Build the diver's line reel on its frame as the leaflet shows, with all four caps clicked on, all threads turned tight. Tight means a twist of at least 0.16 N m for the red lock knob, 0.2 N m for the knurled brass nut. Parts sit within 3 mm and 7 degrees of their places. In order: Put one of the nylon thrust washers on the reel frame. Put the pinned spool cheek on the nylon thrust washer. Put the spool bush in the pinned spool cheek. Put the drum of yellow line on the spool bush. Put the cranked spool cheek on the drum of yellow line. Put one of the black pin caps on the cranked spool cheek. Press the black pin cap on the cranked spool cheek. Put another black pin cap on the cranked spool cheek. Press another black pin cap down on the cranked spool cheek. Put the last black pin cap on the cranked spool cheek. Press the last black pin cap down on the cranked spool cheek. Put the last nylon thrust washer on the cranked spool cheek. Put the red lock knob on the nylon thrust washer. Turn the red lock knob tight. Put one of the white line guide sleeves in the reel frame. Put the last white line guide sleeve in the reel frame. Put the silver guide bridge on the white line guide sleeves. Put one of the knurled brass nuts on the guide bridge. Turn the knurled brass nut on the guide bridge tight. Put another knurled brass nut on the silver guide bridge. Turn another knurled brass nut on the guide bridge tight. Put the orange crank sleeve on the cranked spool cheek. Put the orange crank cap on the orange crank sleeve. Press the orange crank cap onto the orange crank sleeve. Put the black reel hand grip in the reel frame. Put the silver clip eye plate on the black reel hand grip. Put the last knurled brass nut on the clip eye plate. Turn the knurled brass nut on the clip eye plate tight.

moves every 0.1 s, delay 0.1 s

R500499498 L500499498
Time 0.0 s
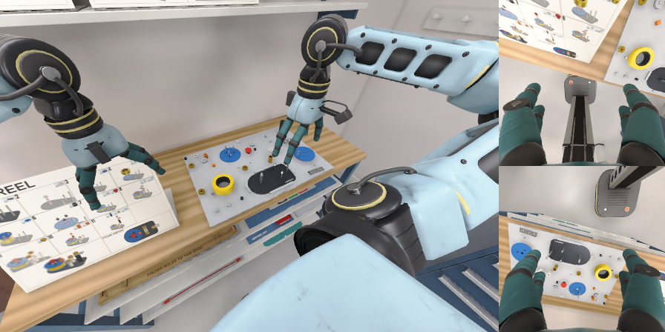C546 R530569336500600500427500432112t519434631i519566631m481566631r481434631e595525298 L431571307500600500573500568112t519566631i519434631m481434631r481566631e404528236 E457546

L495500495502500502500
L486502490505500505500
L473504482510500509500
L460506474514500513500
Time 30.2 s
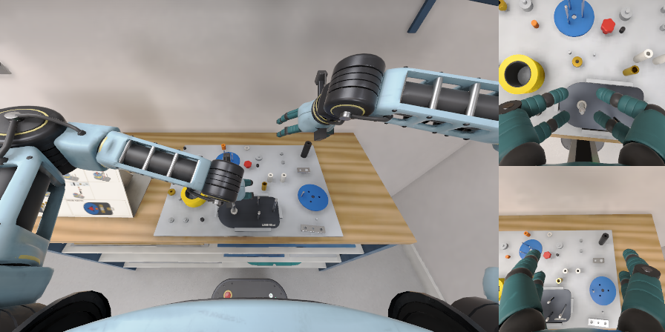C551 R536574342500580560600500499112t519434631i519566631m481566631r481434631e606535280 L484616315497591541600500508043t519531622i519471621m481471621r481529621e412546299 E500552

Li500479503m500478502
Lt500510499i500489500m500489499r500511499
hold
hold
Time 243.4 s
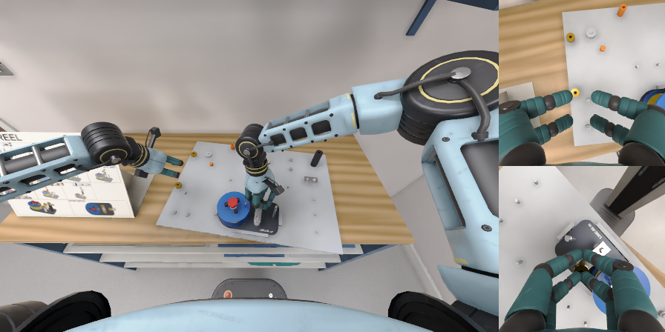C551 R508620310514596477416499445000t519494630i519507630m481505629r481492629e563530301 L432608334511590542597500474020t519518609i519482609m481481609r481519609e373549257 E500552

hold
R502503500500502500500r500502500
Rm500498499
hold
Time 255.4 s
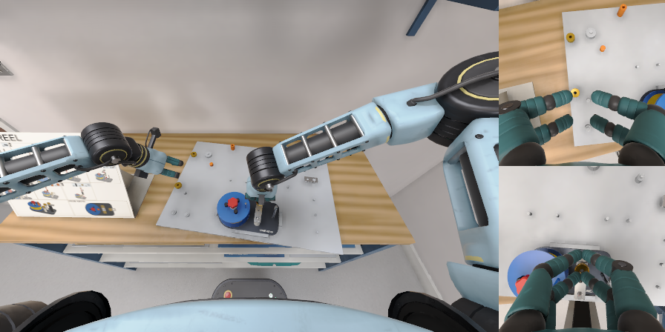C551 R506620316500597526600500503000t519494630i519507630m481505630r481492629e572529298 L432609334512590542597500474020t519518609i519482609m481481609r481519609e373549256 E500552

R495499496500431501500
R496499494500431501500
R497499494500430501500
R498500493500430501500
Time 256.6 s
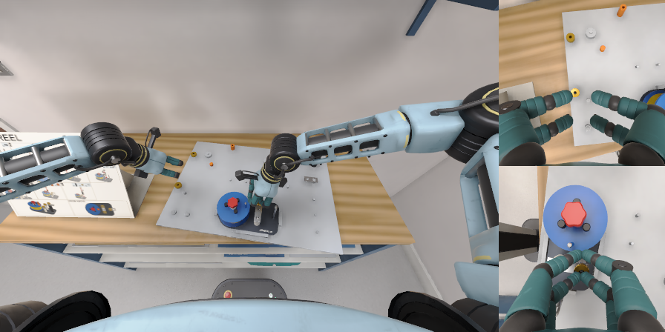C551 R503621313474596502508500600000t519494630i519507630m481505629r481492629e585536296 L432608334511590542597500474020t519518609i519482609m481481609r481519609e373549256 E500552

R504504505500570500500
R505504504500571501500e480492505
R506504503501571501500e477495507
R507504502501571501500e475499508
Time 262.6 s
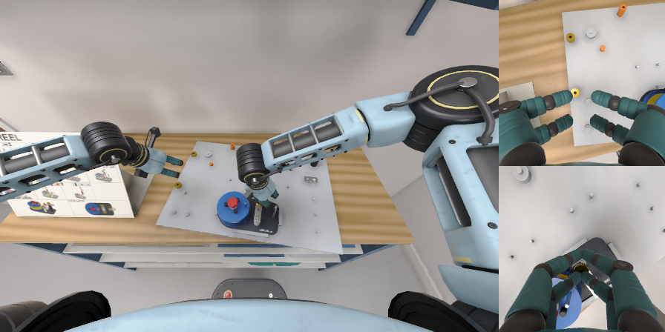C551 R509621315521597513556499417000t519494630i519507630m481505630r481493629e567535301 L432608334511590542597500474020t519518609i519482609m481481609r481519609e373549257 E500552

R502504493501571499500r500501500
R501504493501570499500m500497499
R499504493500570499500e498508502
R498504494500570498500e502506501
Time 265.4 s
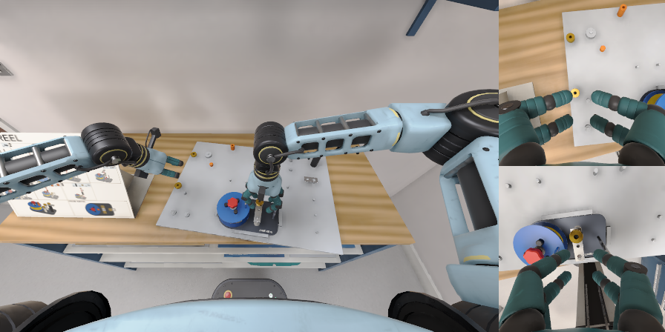C551 R508612305500599489600500494031t519476631i519524631m481524631r481476631e582541298 L432609334511590542597500474020t519518609i519482609m481481609r481519609e373549256 E500552

R507499506491434498500e484503506
R506499507492435496500
R505499508493435495500
R503500509494434493500
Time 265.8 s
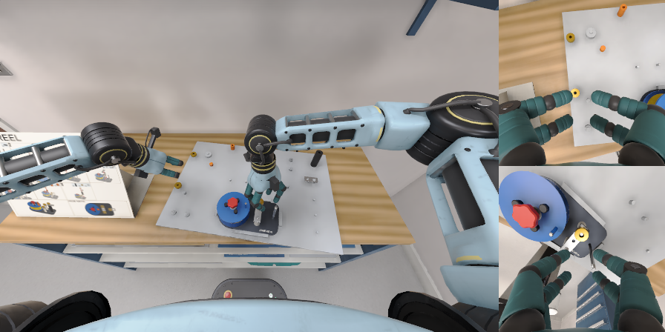C551 R510611307513598484579500561031t519476631i519524631m481524631r481476631e578542300 L432608334511590542597500474020t519518609i519482609m481481609r481519609e373549256 E500552

R501503510495435492500
R500514510497439492500
R499525508499447493500
R500531505500464495500
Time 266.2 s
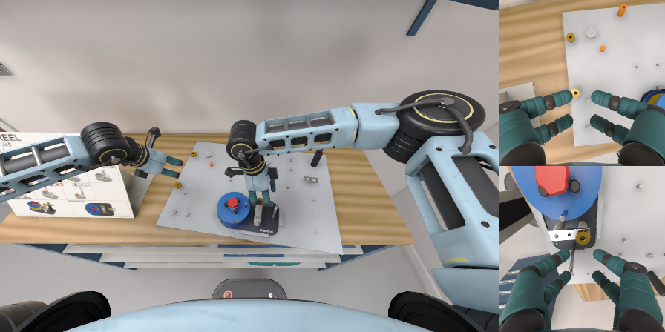C551 R511615312532595498506500600031t519476631i519524631m481524631r481476631e567543303 L432608334511590542597500474020t519518609i519482609m481481609r481519609e373549256 E500552

R501529502501481497500
R501519500
R501509499
R501502498500500501500
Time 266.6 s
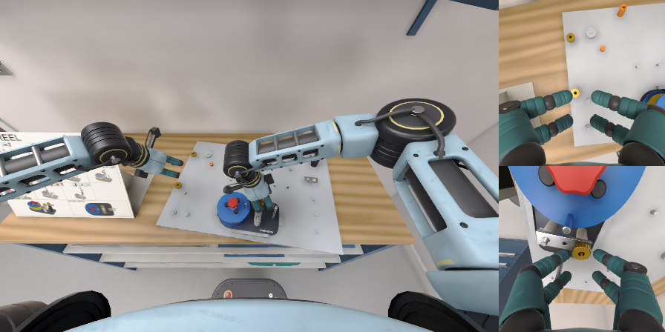C551 R511623313535594504489500599031t519476631i519524631m481524631r481476631e564547303 L432608334511590542597500474020t519518609i519482609m481481609r481519609e373549256 E500552

hold
hold
hold
R501501499
R501502499
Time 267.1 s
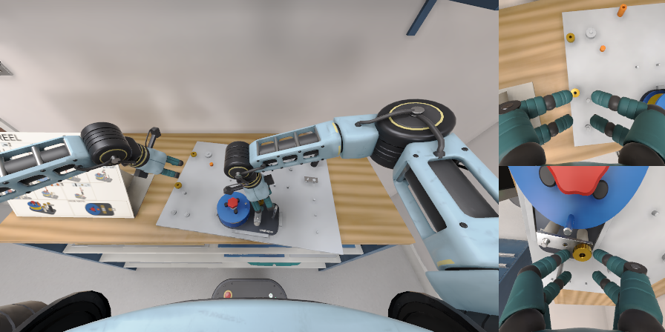C551 R511623313534594503489500599031t519476631i519524631m481524631r481476631e564547303 L432608334511590542597500474020t519518609i519482609m481481609r481519609e373549256 E500552

hold
hold
hold
Rt500505500i500494500m500495500r500505500
hold
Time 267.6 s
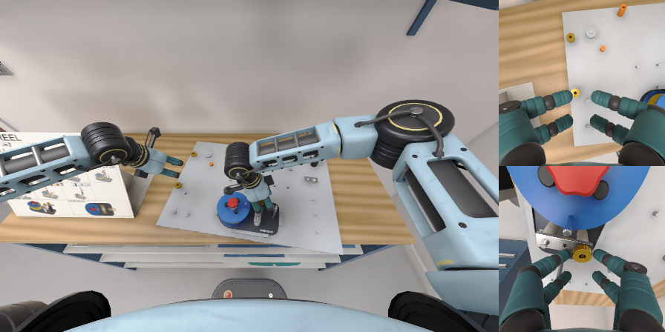C551 R511624313534594503489500599029t519477631i519523631m481523631r481477631e564547303 L432608334511590542597500474020t519518609i519482609m481481609r481519609e373549256 E500552

Rt500506500i500494500r500505500
Rt500506500i500499500m500495500r500505500
Rt500501500m500495500r500505500
Rr500505500
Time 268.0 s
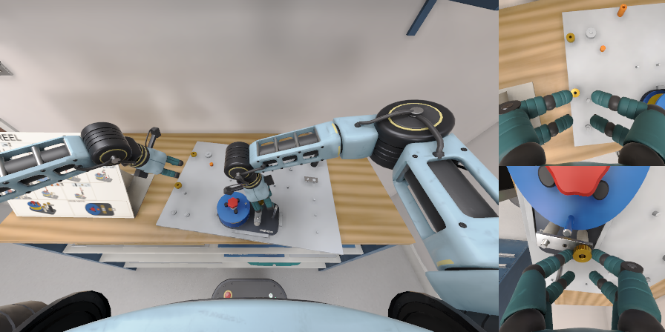C551 R511624313534594503489500599023t519482632i519521632m481518631r481482631e564547303 L432608334511590542597500474020t519518609i519482609m481481609r481519609e373549256 E500552

Ri500499499m500495500r500505500
Rm500495500r500505500
Rr500505500
Rm500495500r500505500
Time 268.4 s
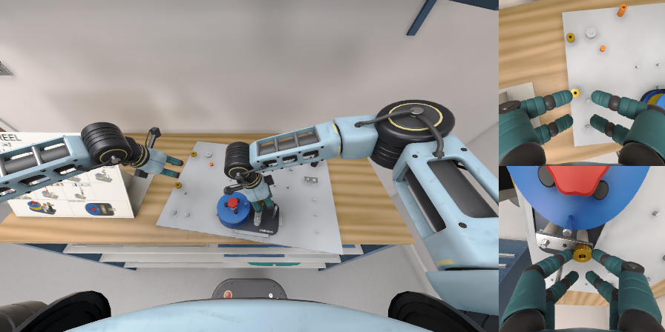C551 R511624313534594503489500599024t519481632i519521631m481512631r481488631e564547303 L432608334511590542597500474020t519518609i519482609m481481609r481519609e373549256 E500552

Rm500495500r500505500
Rm500495500r500505500
Rm500495500r500505500
Rt500507498i500490497m500492496r500509496
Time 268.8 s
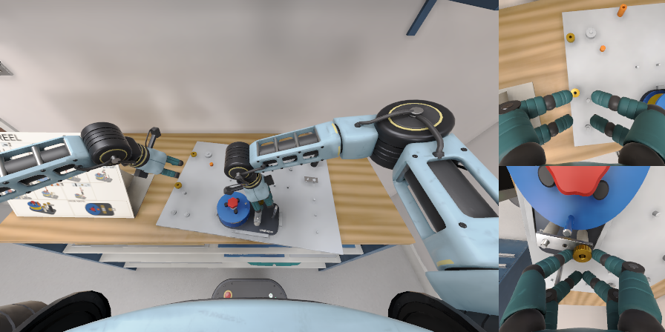C551 R511624313534594503489500599024t519481631i519521631m481508631r481493631e564547303 L432608334511590542597500474020t519518609i519482609m481481609r481519609e373549256 E500552

Rt500520492i500471487m500475484r500525484
Rt500530483i500458473m500463468r500537468
Rt500532481i500456469m500461465r500539464
R500500500t500529484i500458472m500463469r500537468
Rt500529484i500457471m500463468r500538467
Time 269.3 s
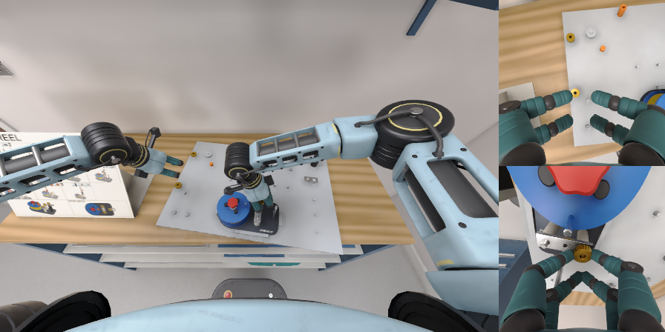C551 R511624313534594503489500599018t519484630i519519631m481505630r481496630e564547303 L432608334511590542597500474020t519518609i519482609m481481609r481519609e373549256 E500552

Rt500530482i500456468m500461465r500539464
hold
hold
R500499499500508500500
R500499498500517500500
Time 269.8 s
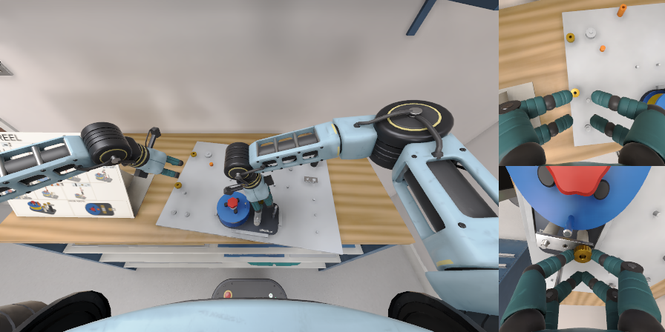C551 R511624313534594503491500600018t519484630i519518631m481505630r481496630e564547303 L432608334511590542597500474020t519518609i519482609m481481609r481519609e373549256 E500552

R500499497500523500500
R500499497500523501500e500500500
R500499498500516501500
hold
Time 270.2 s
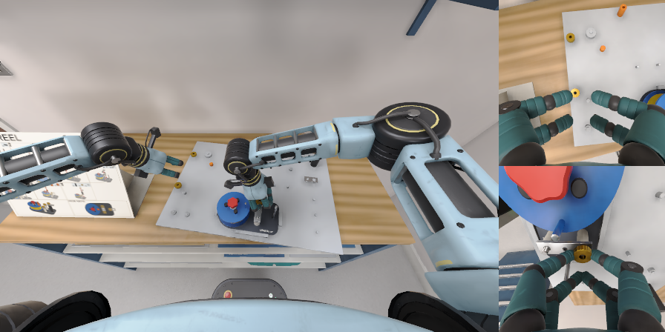C551 R510624312534594495515500599018t518484630i519518630m481505630r481496630e564548303 L432608334511590542597500474020t519518609i519482609m481481609r481519609e373549256 E500552

hold
hold
R500499499500506500500
R500499498500511500500
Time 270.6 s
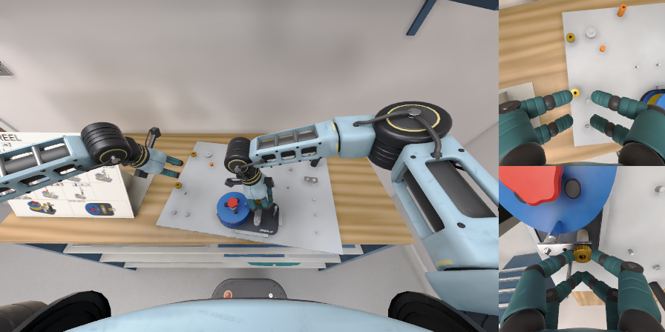C551 R510624312533594493518501598018t518484630i519518630m481505630r481496630e564548303 L432608334511590542597500474020t519518609i519482609m481481609r481519609e373549256 E500552

R500499498500515500500
R500499498500515500500
R500499498500511500500
hold
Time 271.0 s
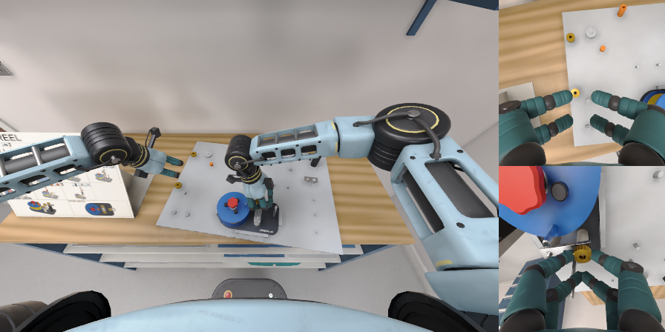C551 R510624311532594488534500594018t518484630i519518630m481505630r481496630e564548303 L432608334511590542597500474020t519518609i519482609m481481609r481519609e373549256 E500552

hold
hold
R500499499500506500500
R500499498500511500500
R500499498500510501500
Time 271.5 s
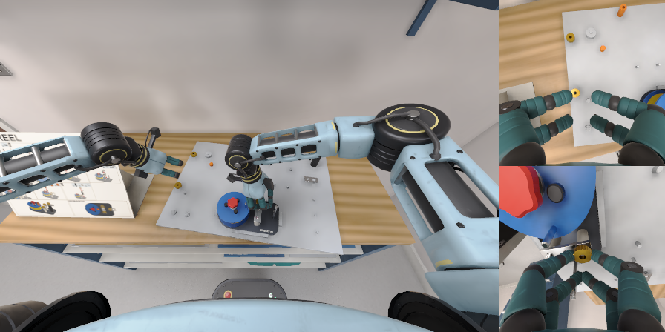C551 R510624311532594486540500592018t518484630i519518630m481505630r481496630e564549303 L432608334511590542597500474020t519518609i519482609m481481609r481519609e373549256 E500552

hold
hold
R501499499500501500500
hold
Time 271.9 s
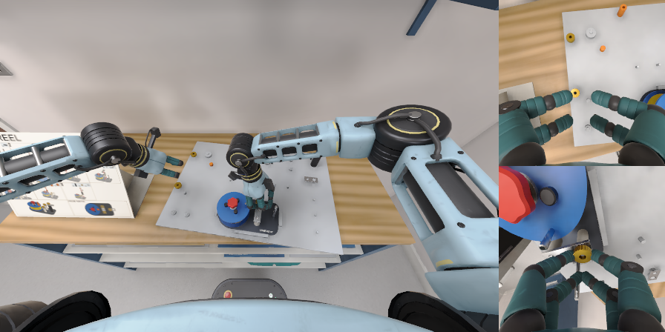C551 R510624310530594484545501589018t518484630i519518630m481505630r481496630e565549303 L432608334511590542597500474020t519518609i519482609m481481609r481519609e373549256 E500552

hold
R500499499500506500500
R500499498500511500500
R500499498500514500500
R500499498500514500500
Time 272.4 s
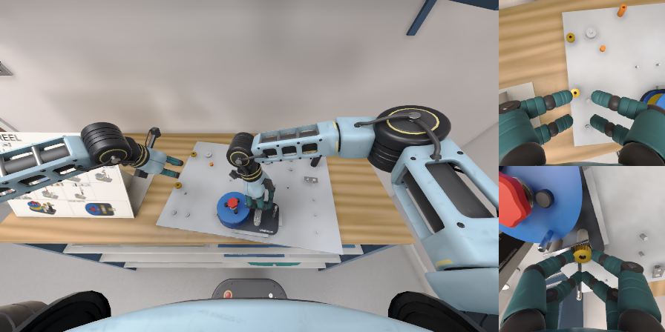C551 R510624310529594481554500584018t518484630i519518630m481505630r481496630e565550303 L432608334511590542597500474020t519518609i519482609m481481609r481519609e373549256 E500552

R500499499500510501500
hold
hold
R501499499500501500500
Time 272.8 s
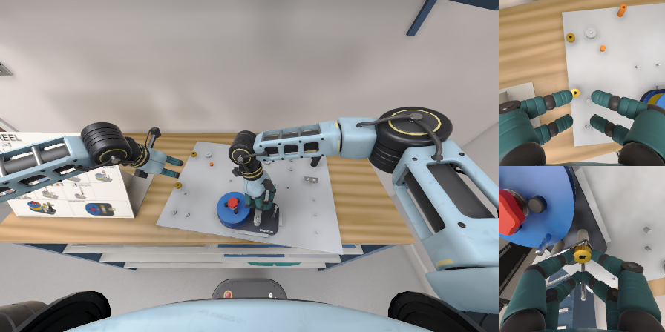C551 R510624310527594479560501580018t518484630i519518630m481505630r481496630e566550303 L432608334511590542597500474020t519518609i519482609m481481609r481519609e373549256 E500552

hold
hold
R501499499500503500500
R501499499500506500500
hold
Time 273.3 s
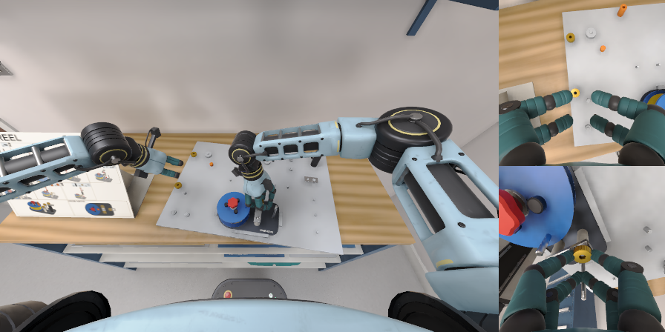C551 R510624310527594479561500579018t518484630i519518630m481505630r481496630e566550303 L432608334511590542597500474020t519518609i519482609m481481609r481519609e373549256 E500552

hold
R501499499
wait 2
Lt500502503i500498503m500499503r500502503
Lt500512513i500488513m500489513r500511513
Lt500527521i500471521m500472521r500529521
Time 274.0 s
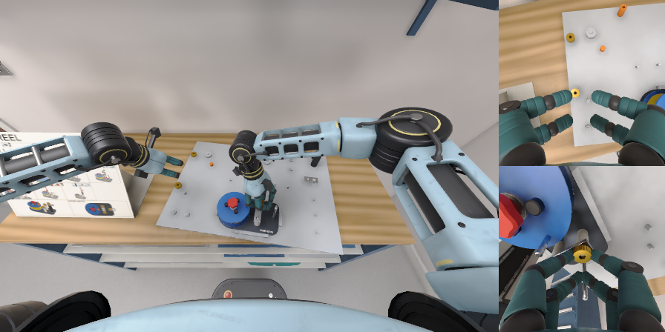C551 R510624310526594478564500577018t518484630i519518630m481505630r481496630e566550303 L432608334511590542597500474023t519520611i519480611m481480610r481520611e373549256 E500552

Lt500537519i500460519m500460519r500540519
Rt501530484i499456468r500539465 Lt500535509i500465510m500464510r500536510
Lm500479503r500521503
Rm500462465r500538465 Lt500510499i500489499m500489499r500511499
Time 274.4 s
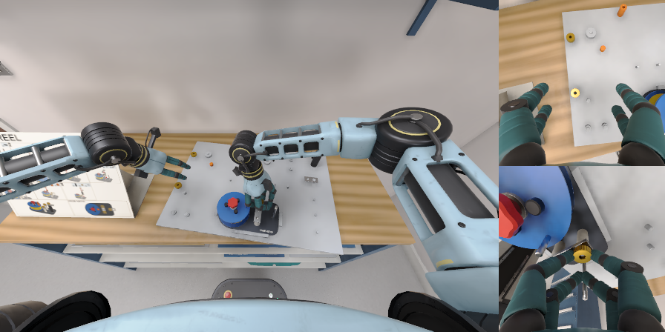C551 R510624310526594478564500577018t518484630i519518630m481505630r481496630e566550303 L432608334511590542597500474103t519560632i519441632m481441631r481559632e373549256 E500552

Rm500463465r500537465 Lm500495500
Rt501530482 Lr500503500
Rt501517493i500475488m500480486r500520486 L500501500t500488500i500513500m500512500r500488500
Rt500500501i500499500m500504500r500497500 L499503502i500513500m500512500
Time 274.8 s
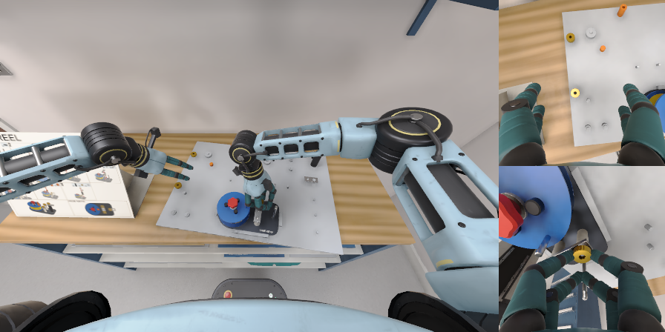C551 R510624310526594478564501577018t518484630i519518630m481505629r481496630e566550303 L432608334511590542597500474112t519566631i519434631m481434631r481566631e373549256 E500552

Rt500498500i500502500m500507500r500494500 L499505503t500489500i500512500m500511500
Rt500496500i500504500m500508501r500492501 L498506504t500489499i500511499m500510499r500490499
Rt500492499i500508500m500517501r500483501 L498506504t500489500i500512500m500511500r500489500
Rt501491500i500509500m500516501r500483501 L498506503t500489500i500512500m500511500r500488500
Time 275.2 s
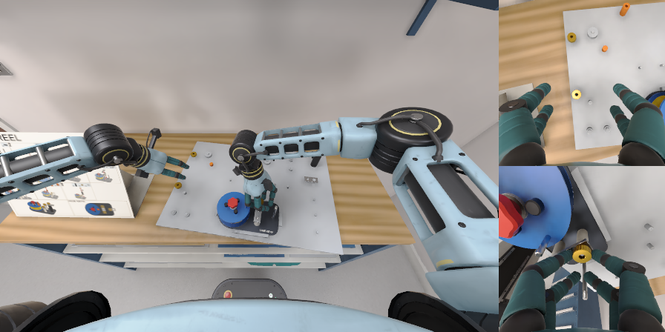C551 R509624310526594477564501576025t518480631i519521631m481512630r481489630e566550303 L431611335511590541597500474083t519549631i519450631m481449631r481550631e374550257 E500552

Rt501496500i500504500 L499507503t500488500i500513500m500512500r500488500
Rt501501500i500498500m500505500r500494500 L499507503t500488500i500512500m500511500r500488500
R501494499t500503500 L499507503t500488500i500512500m500511500r500488500
R501482499 L499507503t500489500i500511500m500512500r500488500
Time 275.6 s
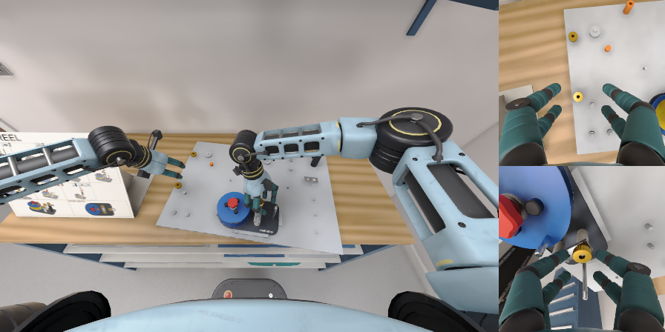C551 R510624310526594477565501576033t519475631i519525631m481525631r481475631e566550303 L430614337512590541597500474050t519533631i519466631m481464631r481535631e374550258 E500552

R507469504502500502500t500498500i500502500m500503500r500497500 L498507502t500495500i500505500m500511500r500495500
R517459513504501505500 L499507502t500496500i500505500m500505500r500495500
R532462525507502509500r500498500 L499507502m500502499r500497499
R548475538510503512500 L500507502t500494498i500508498m500506498r500492498
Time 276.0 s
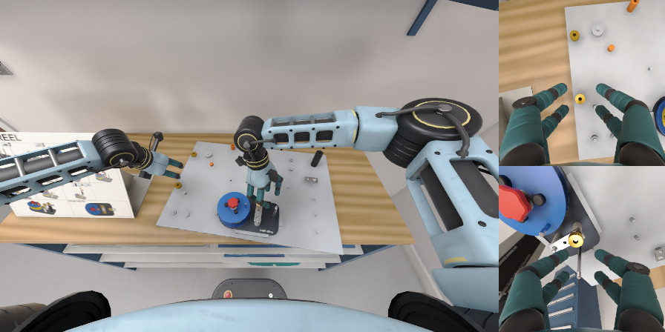C551 R513613313522596480565501576036t519474631i519526631m481527631r481473631e571546302 L430616338512590542597500474038t519527631i519472631m481472631r481529631e375551258 E500552

R558488547513503514500m500500501r500501500 L500507502t500498499i500503499m500504499r500497499
R562496551514503515500 L500508501t500501500i500500501m500501500r500499500
R562498551515503516500m500499500 L500508501t500502501i500498501
R562499551516503516500 L499508500r500501501
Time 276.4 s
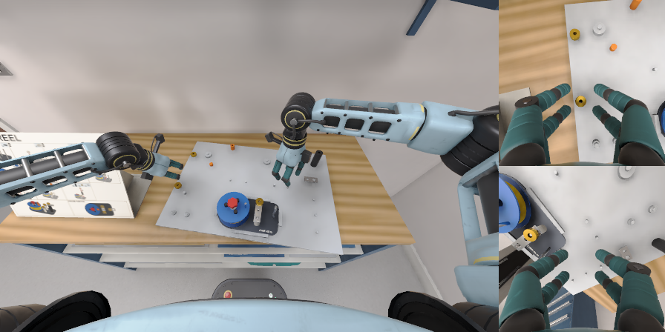C551 R532609330504600495568501574037t519473631i519527631m481528631r481473631e591543294 L429619339512590542597500474033t519525631i519476631m481475630r481525630e374551259 E500552

R561500549516503515500e540509467 L499508501
R559501547515503514500e530509472 L499508501
R550501541513503512500e521507478 L499508501
R538501531510502509500 L499509500
